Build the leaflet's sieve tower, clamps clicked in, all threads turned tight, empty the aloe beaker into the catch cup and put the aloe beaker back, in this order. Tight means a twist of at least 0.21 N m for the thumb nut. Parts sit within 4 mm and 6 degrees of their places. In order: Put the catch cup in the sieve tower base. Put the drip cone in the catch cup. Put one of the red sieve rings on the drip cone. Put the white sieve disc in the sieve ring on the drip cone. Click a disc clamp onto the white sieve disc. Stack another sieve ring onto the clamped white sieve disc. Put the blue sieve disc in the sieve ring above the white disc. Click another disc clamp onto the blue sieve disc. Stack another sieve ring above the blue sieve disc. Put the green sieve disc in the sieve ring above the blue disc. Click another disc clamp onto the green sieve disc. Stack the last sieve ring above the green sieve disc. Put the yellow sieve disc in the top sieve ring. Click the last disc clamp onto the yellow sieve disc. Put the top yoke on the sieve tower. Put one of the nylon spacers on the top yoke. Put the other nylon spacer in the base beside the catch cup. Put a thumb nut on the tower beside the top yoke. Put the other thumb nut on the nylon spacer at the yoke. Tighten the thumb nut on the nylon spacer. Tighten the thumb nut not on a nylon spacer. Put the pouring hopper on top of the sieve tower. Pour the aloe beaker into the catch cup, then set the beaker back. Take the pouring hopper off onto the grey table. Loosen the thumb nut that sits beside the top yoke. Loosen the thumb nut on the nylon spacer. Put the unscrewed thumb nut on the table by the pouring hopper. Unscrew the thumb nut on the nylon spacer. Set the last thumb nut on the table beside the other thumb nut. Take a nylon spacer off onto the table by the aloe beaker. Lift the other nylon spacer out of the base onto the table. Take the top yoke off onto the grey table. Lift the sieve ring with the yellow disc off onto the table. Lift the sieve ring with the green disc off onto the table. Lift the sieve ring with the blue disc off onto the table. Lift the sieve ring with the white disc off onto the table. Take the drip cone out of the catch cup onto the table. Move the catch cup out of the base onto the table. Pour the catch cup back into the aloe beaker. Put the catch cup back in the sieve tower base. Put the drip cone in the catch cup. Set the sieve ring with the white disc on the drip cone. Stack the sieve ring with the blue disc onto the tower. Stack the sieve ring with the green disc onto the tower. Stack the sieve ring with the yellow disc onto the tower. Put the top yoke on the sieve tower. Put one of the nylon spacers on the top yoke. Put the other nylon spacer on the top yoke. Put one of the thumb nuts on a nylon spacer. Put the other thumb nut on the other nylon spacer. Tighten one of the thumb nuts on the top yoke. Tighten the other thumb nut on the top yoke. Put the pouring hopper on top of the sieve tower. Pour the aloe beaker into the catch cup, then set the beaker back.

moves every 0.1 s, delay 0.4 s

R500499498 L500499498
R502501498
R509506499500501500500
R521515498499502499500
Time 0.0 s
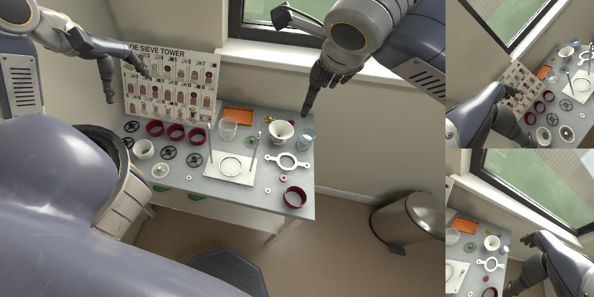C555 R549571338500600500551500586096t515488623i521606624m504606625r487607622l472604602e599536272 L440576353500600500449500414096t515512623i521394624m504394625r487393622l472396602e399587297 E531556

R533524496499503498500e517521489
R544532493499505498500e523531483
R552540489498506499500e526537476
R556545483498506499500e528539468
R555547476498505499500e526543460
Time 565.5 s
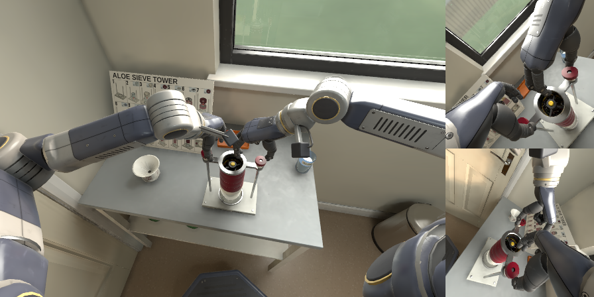C551 R518605330500600500406500533062t505507623i523584625m506584625r490540566l479539560e613550290 L490605340500600500459500409060t527490624i524416625m506416625r490460566l478461560e403571300 E495552

R494501521t504511501 L517499509t491483500
R506500521t500510501 L521500497t500482500
R515500517t496506500 L521499487t508483501
R520500506t494500500 L514499480t514488501e504497503
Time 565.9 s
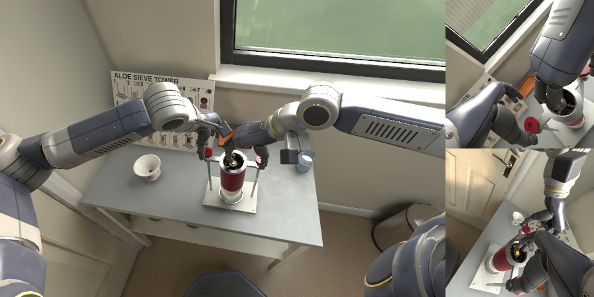C551 R513605329501600500406501533067t516502624i523584625m506584625r490540566l479539560e611549295 L489606346500600500459500409074t515505624i524416625m506416625r490460566l478461560e403571301 E495552

R520500495t493495500 L505500478t517497502
R515500484t493490500 L493501482t517508503
R506500477t497486500 L484502489t514518503
R494500477t503486500e502496497 L480503499t509525504
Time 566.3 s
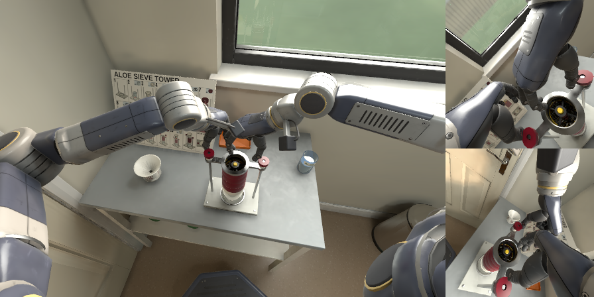C551 R515605335500600500406501534051t521519624i523584625m506584625r490540566l479539560e611549295 L495605344500600501458501409049t500480621i524416625m506416625r490460566l478461560e409570302 E495552

R485499481t508490500e496492505 L481504507t501530503
R480499491t508497501 L486504513t493531502
R480500502t508502501 L494505515t487530501
R485500512t506505501 L503505510t478528500
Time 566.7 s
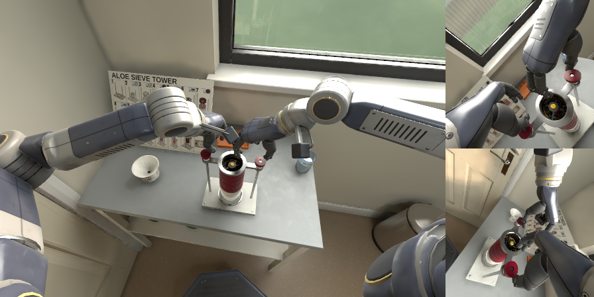C551 R518606330500600500406500533059t506510623i523584625m506584625r490540566l479539560e612551289 L491604340500600501459501409038t526468621i524416625m506416625r490460566l478461560e403570300 E495552

R492500518t502509501 L509505503t473523500
R502500520t498511500 L510505494t479519499
R511500518t495511500 L508504487t478513498e507498504
R516499512t488512501 L501503484t479507498
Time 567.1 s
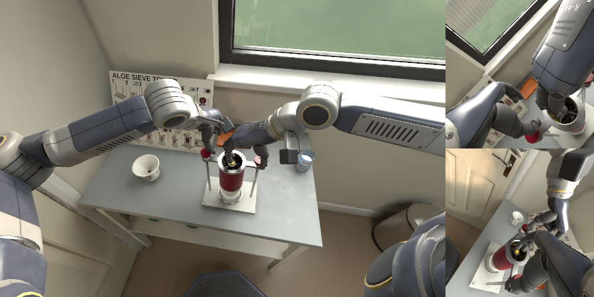C551 R512605328500600500406500533070t518499624i523584625m506584625r490540566l479539560e609548294 L490604346501600500460500408059t539489623i524416625m506416625r490460566l478461560e403571301 E495552

R517500504t483509501 L494501485t482498498
R519500494t478504501e513501481 L486501486t489493499
R519501488t476498501e512499480 L482500488t504487502
R513501491t476495501 L488500493t510487503
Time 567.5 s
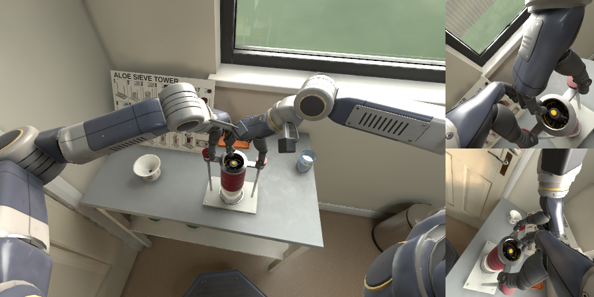C551 R514606334500600499406501534061t537508623i523584625m506584625r490540566l479539560e610550296 L495605343500600500460500408077t517507623i524416625m506416625r490460566l478461560e409570304 E495552

Rt480496500 Lt511490502
R501499500t481499498 L500499499
Rt496499500
Rt506498501
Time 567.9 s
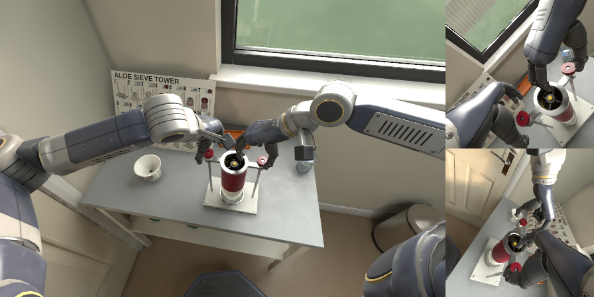C551 R521606329501600500406501534056t523513624i523584625m506584625r490540566l479539560e615550289 L489606337500600501459501409068t507499623i524416625m506416625r490460566l478461560e403571300 E495552

Rt511498501
hold
hold
R489500496 L496500511
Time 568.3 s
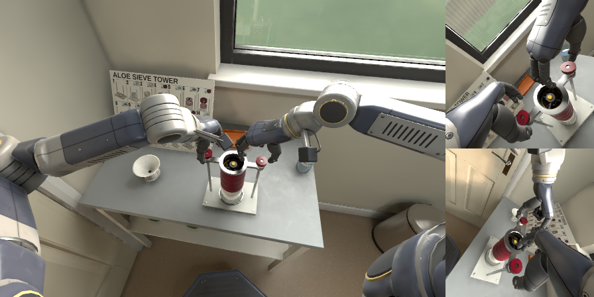C551 R521606329500600500406500533058t505511623i523584625m506584625r490540566l479539560e615550286 L489606337500600500459500409060t515491624i524416625m506416625r490460566l478461560e402571298 E495552

R478500492 L494500521
R476500495 L497500522
R480499503t502506501 L504499518t499494501e507496506
R488499513t500508501 L513500510t501491501e513493510
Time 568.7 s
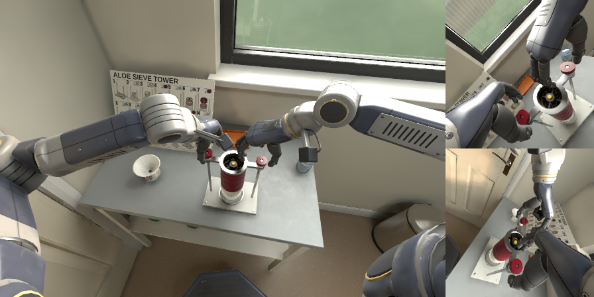C551 R521605329500600500406500533060t514509624i523584625m506584625r490540566l479539560e615550287 L489605337500600500459500409060t515491624i524416625m506416625r490460566l478461560e402571299 E495552

R497500518t498509500 L519500502t504490501e516495511
R507500519t494507500 L521500493t508490501e515500509
R515501516 L519500485t512493501
R519501506t491497500 L512501479t515500501
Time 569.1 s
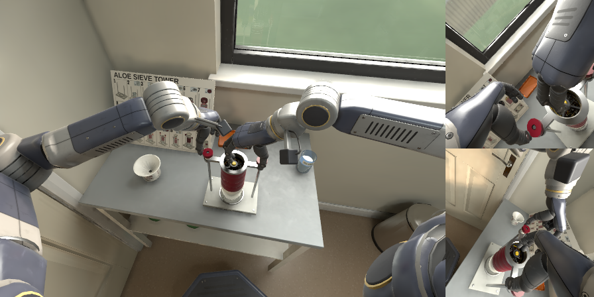C551 R513606328501600500406501533064t518505624i523584625m506584625r490540566l479539560e611549294 L489606346500600500459500409066t510497624i524416625m506416625r490460566l478461560e403571300 E495552

R519500495t493493500e509502487 L501501478t514509501
R513499485t497490500 L488501484t508514501
R503499480t501490500 L480500493t502513500
R492500480t503492500 L480500504t498510500
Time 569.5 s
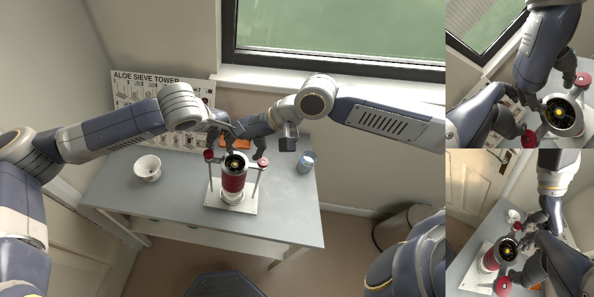C551 R515606335500600500406500534051t516518624i523584625m506584625r490540566l479539560e610550295 L495605343500600501458501409046t511477623i524416625m506416625r490460566l478461560e408570302 E495552

R486500483t506497500 L483501513t495508500
R482500492t508503501 L491500517e497496499
R481499502t509507501 L500500517t492495501
R486500513t506509501 L509500514t490489501
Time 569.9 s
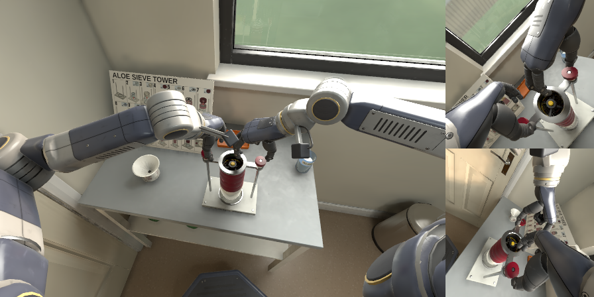C551 R518606330500600500406500533063t506507624i523584625m506584625r490540566l479539560e613550290 L490606339500600500459500409059t527490624i524416625m506416625r490460566l478461560e404571300 E495552

R495501520t503510500e491501511 L516500510t489483501
R505501521t499510500e498502503 L519499503t488477501
R514501519e502505497 L517500497t488472500
R520502512e508506490 L507501493t487472499
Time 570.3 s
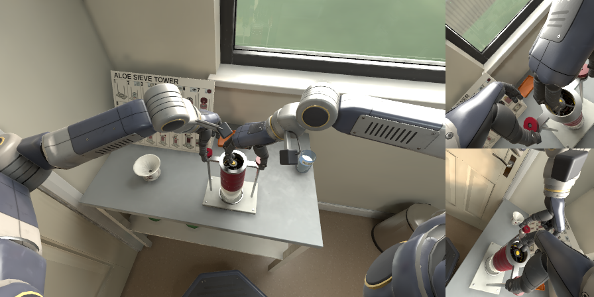C551 R513606329501600500406500533067t517502624i523584625m506584625r490540566l479539560e611549295 L489606345500600499459499409077t526508623i524416625m506416625r490460566l478461560e403571301 E495552

R520502501t492492501e510503486 L497500490t488476498
R514502488t491485501 L487500492t489483497
R506502478t495481501 L480499497
R495501476t501481501 L477499507t488495499
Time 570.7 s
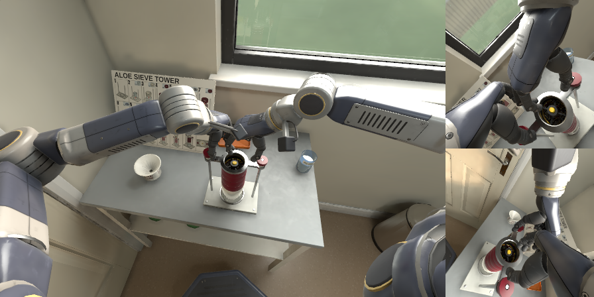C551 R514605335500600500406500534047t524522623i523584625m506584625r490540566l479539560e610550297 L496606342500600500459500409065t519496624i524416625m506416625r490460566l478461560e409570304 E495552

R486500480t507487501 L478500515t484501500
R480500492 L483501520t480501499
R480501504t507500500 L492501525t477498499e503495503
R487501514t505503500 L506501527t476488498
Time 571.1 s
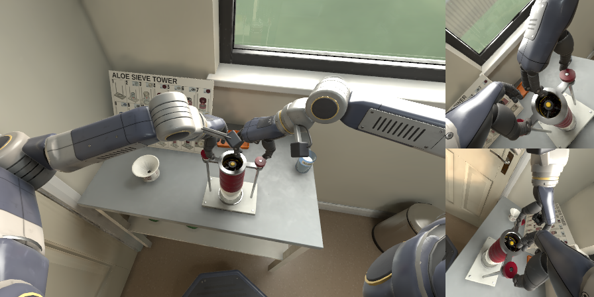C551 R518606331500600500406500533059t505510623i523584625m506584625r490540566l479539560e612550290 L491606339501600500459500409047t522478622i524416625m506416625r490460566l478461560e403571301 E495552

R496501521t503507500 L522501520t490483498
R506500525t497508500 L527500498t506500501
R515500524t494507501e499505501 L522498478t512506502
R524501511t490500501 L507498469t513507502
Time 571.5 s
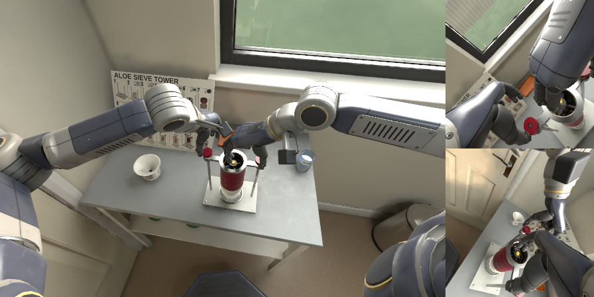C551 R512606329501600500406501533070t517500624i523584625m506584625r490540566l479539560e611549296 L489606347500600500460500408060t505491623i524416625m506416625r490460566l478461560e403571301 E495552

R528500494t491497500 L492499470t508506501e487500493
R519499478t492498500 L478499481
R507499472t497499500 L472499492
R500499481 L480500498
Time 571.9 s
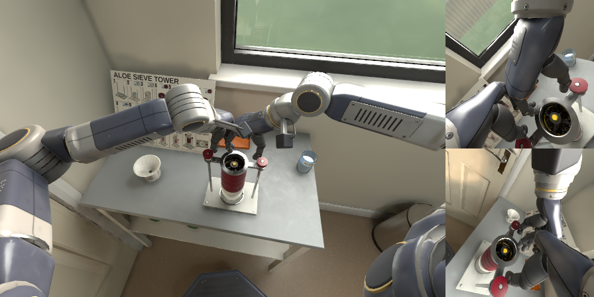C551 R515606337501600500406501534057t520512624i523584625m506584625r490540566l479539560e608550297 L498606343500600500459500409055t510486624i524416625m506416625r490460566l478461560e411570304 E495552

Rt502500500
hold
hold
hold
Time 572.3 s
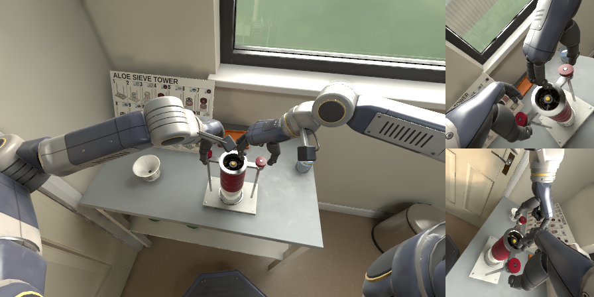C551 R521606329500600500406500533060t513509624i523584625m506584625r490540566l479539560e615552288 L489606337500600501459501409060t515491625i524416625m506416625r490460566l478461560e403571300 E495552

hold
hold
R499500499
L499500501
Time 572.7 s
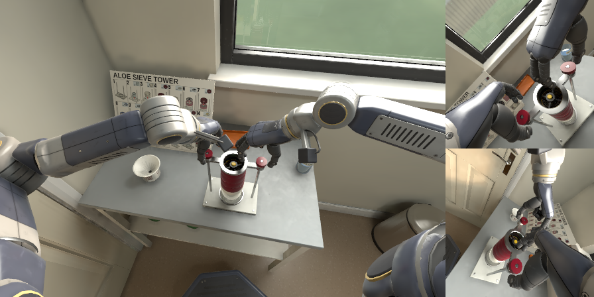C551 R521606329500600500406500533060t514510624i523584625m506584625r490540566l479539560e615552286 L489606337500600500459500409060t515491625i524416625m506416625r490460566l478461560e402572298 E495552

L496499511
L494499520
L498499521
L505499518t498494500
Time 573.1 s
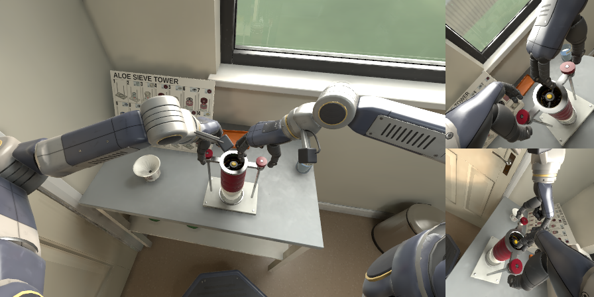C551 R522606329500600500406500533060t515510624i523584625m506584625r490540566l479539560e615552287 L489606337500600500459500409060t515491625i524416625m506416625r490460566l478461560e402572298 E495552

L513499511t499489500e513494510
L519499504t502487500
L521499494t507486501
L519499484t512488501
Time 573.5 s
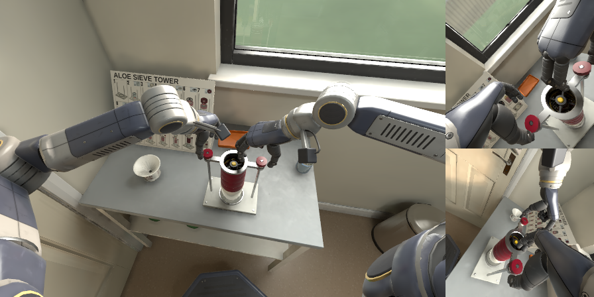C551 R522606329500600500406500533060t515510624i523584625m506584625r490540566l479539560e616552287 L488606344500600500459500409069t514500624i524416625m506416625r490460566l478461560e402572299 E495552

L511499478t517494502
L502500478t518504502
L490502483t515514502
L481501494t506515501
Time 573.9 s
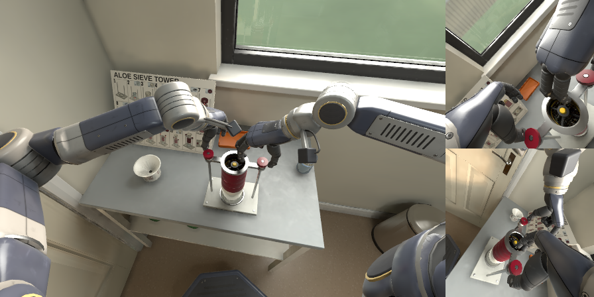C551 R522607329501600500406501533060t515509624i523584625m506584625r490540566l479539560e616552286 L493606345500600500459500409054t503484623i524416625m506416625r490460566l478461560e407570301 E495552

L479501505t500513500
L483501513t497511500e491497494
L491500517t492509500
L498500518t488504501
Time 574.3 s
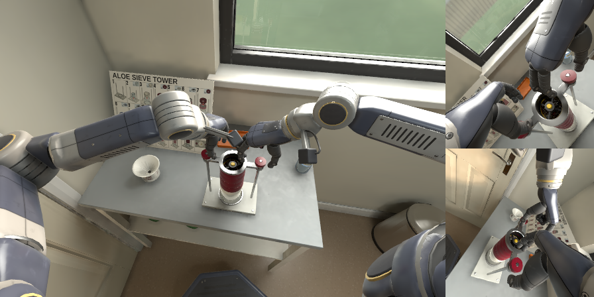C551 R521606329500600500406500533060t515509624i523584625m506584625r490540566l479539560e615551287 L492606339500600500459500409052t525482624i524416625m506416625r490460566l478461560e405571301 E495552

L506499513t484496502
L512499509t481490502
L513500502t481485502
L511500494t481482501
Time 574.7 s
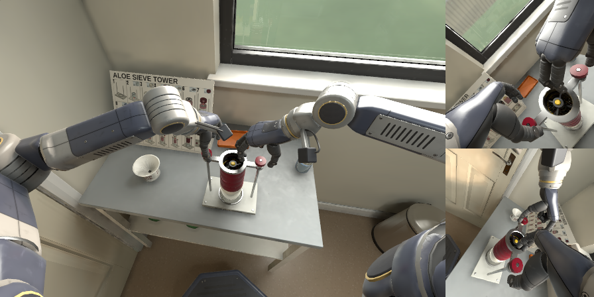C551 R521606329500600500406500533060t515509624i523584625m506584625r490540566l479539560e615552287 L489606344500600499459500409071t536501623i524416625m506416625r490460566l478461560e402571300 E495552

L506499484t482481500
L499499478t483481498e497499498
L485499483t488485498e485499491
L475499492
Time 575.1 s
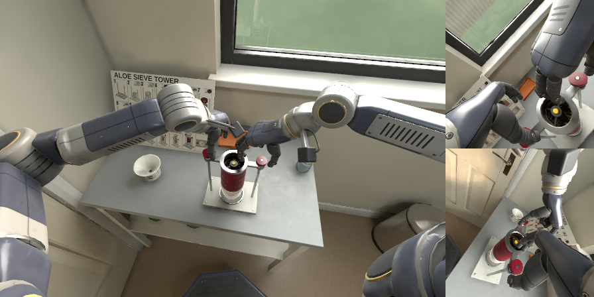C551 R521606330500600500406500533060t515509624i523584625m506584625r490540566l479539560e615552288 L495606344500600500459500409072t524502624i524416625m506416625r490460566l478461560e407571303 E495552

L478499499t491499499
L486499502t489502499
Lt491501499
Lt498502500
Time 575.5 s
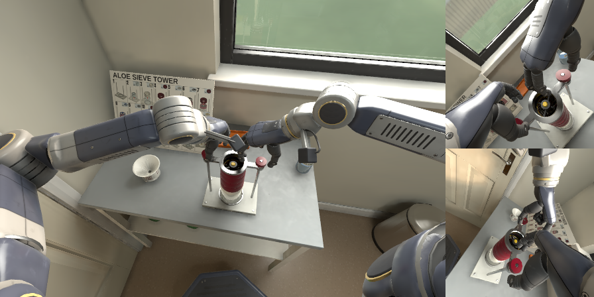C551 R521606329500600500406500533060t515509624i523584625m506584625r490540566l479539560e615551287 L493606337501600500459500409050t515481623i524416625m506416625r490460566l478461560e405570301 E495552

Lt507506502
Lt510506502
hold
Lt505502500
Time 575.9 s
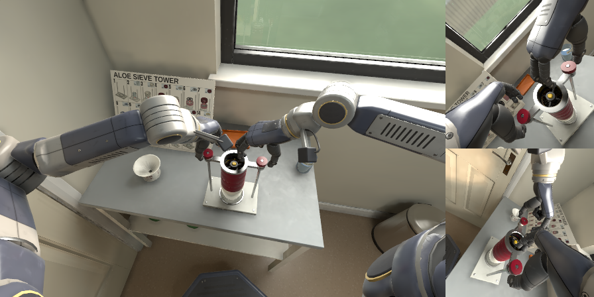C551 R522606329500600500406500533060t515509624i523584625m506584625r490540566l479539560e616551287 L489606337500600500459500409053t505484623i524416625m506416625r490460566l478461560e402571298 E495552

R500499499t500504500i500496500m500496500 Lt502496500i500504500m500504500
R506499496t500512500i500488500m500488500e504498493 L497499494t501488500i500512500m500512500
R511498492t500512500m500488500 L496498489t500488500i500512500m500512500
R508498493t500511500i500488500m500488500 L497498490t500489500i500512500m500512500
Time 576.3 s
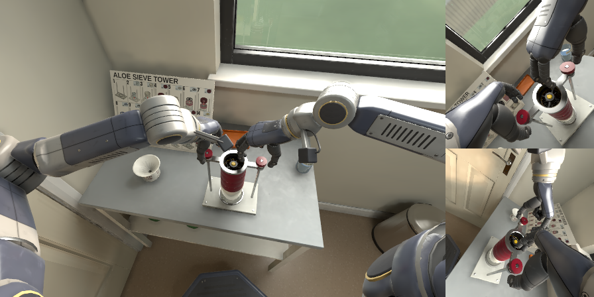C551 R521606329500600500406500533060t515509624i523584625m506584625r490540566l479539560e615551287 L489606337500600500459500409059t514490625i524416625m506416625r490460566l478461560e401571298 E495552

R503498496t500510500i500494500m500495500 Lt500490500i500505500m500505500
Rt500508500i500494500m500495500 Lt500497500i500505500m500505500
Rt500504500i500495500m500499500 Lt500496500i500505500m500505500
Rt500500499i500499499m500498499 Lt500498499i500502499m500502499
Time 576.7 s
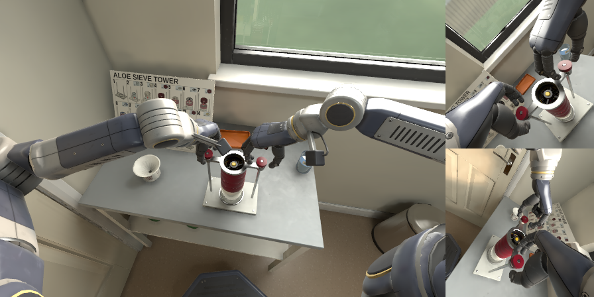C551 R525606327500600500406500533039t515520625i523574626m506573625r490540566l479539560e617551283 L488606334500600500459500409038t515480625i524427625m506427626r490460566l478461560e401571297 E495552

Rt500503498i500498499m500497498r500500499l500501499 Lt500493498i499503499m500503498r500500499l501500498
Rt501504499r500500497l500500497 Lt501489497i499504499m500505498r500500497
Rt500503500 L499499499t501489497i499505499l501500497
Rt500503500r500500497l500500497 Lr500500497
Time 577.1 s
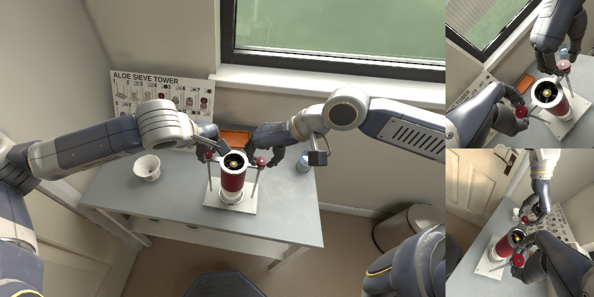C551 R525606327500600500406500533026t515527625i523566626m506570626r490540566l479539560e618551282 L488606334500600500459500409026t515474625i524434626m506433626r490460566l478461560e400571297 E495552

Rt500504499m500496499r500500497l501501497 Lm500505498r500500497l501500497
Rt501509498i499496499m500494499 Lt501485496i499507498m500508497
R499500500t502520493i499490497m499489496r500501497l500501498 L498499500t503470488i498515495m499515493r500500497l500500498
R499501501t504531487i498484495m499483493 L497500501t505455476i497523491m499523489r500499498l500499498
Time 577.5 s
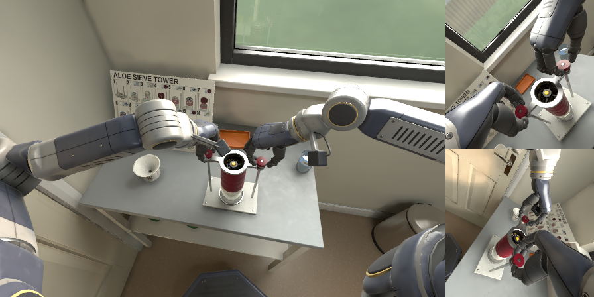C551 R525606327500600500406500533025t515528624i524566625m506569625r490540564l479539557e618551282 L488606334500600500459500409023t516472624i523434625m506433625r490460563l479461557e400571297 E495552

Rt504533485i498483494m499482492r500501497l500501498 Lt506453473i497525490m499524488r500499498
R498500500500502500500t504537482i497481493m499481492l500501498 L497499501500502500500t505453473m498524488r500499498l500499498
R498500501500515500500t505540479i497479492m499478491r500501498 L498500501500514500500r500499498l500499498
R498500501500528500500t506544474i497477491m499476489r500501498l500501498 L499500500500528500500t504456477i494520492m493523490
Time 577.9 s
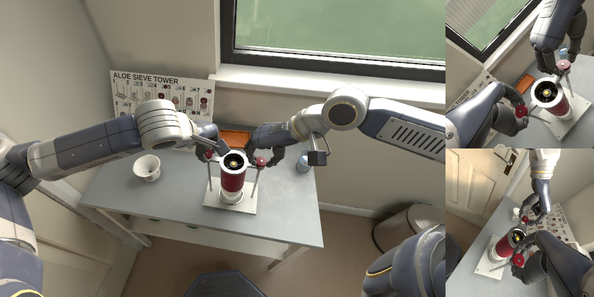C551 R525606327500600500406500533022t515530624i524565625m506568625r490541560l479540554e617551283 L487606334500600500459500409022t516471624i524435625m506434624r490460560l479461555e400571297 E495552

R499500501501533500500m500477489 L498499500501533500500t505461482i494515495m493519492r500499498e487501488
R499500501500534500500t506541477i496482492m502478489r499501499e496488506 L498500501501534500500t504469487i495512496m494516494l500499499
R499500501500534500500t506537481i494484494m504481491r499501499 L498500501500534500500t502477492i497510497m497512496r499499499
R499500502500535500500t508532485i494487495m502482493 L499500502500535500500t499480493i498510497m500510496r499499499
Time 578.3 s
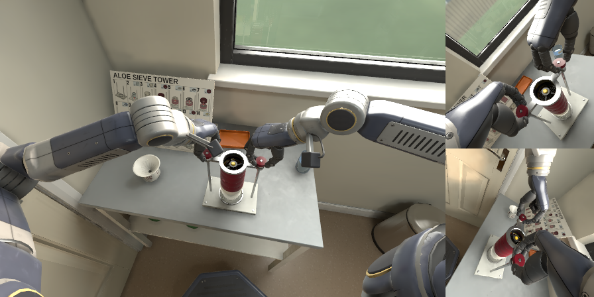C551 R524606327500600499411501547019t515531623i524563624m505567625r490542558l478541552e617549283 L487606335500600500446500416020t515471624i527438624m512434624r490459558l479459552e398572296 E495552

R499500502500536499500t511528488i495488496m500483494 L499500501500536499500t496481494r499498499
R501500503500537499500t513525489i496490496m501484494 L499500500500535500500t495477492i497513496m500511496
R502500503500537500500t513523491i496492497m500485494 L500500500500535500500t496471488i497517494m500514494r500499500
R502500503500535499500t513522492i496493497m500484494e468498536 L500500500500534500500t496469486i497518493m499516493e517498514
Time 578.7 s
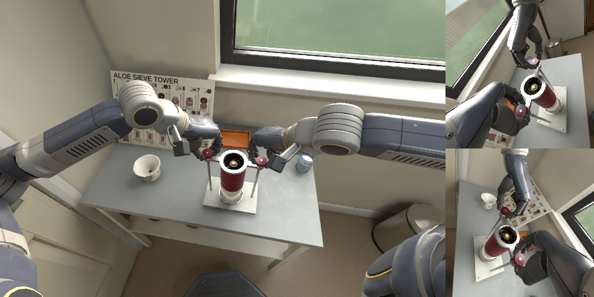C551 R524606327500600499444501583018t508533622i526561624m506569625r490543556l478542551e615543285 L487606335500600500412500452020t521470624i525435625m505435625r490458556l478458551e395573293 E495552

R503500502501523499500t512526490i496491497m500482493 L500500500500523500500t495468486i497519493
R504500502501510499500t511530487i496490496m499480492 Lt495467485m500517492
Rt506535483i497487495m499479491 L501499500t495467485i497520493
R505500500t506537481i497486494 Lt495466484i497521492m501518492
